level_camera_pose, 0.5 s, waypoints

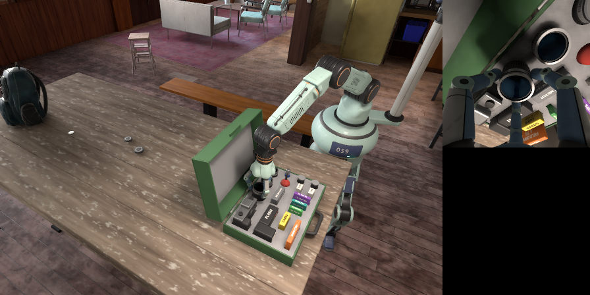R 166 832 830, -1 100 0, 96 1 -28, 56, tips 0 -36 147, 31 17 147, -32 18 146. Base. Camera 921, 1 60 80, 100 -1 0
R542708457499600500596501472056t500500500i500500500m500500500 B500500500

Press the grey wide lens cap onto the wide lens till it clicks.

R542706457499600500596501472063t500497500i504502500m498502500
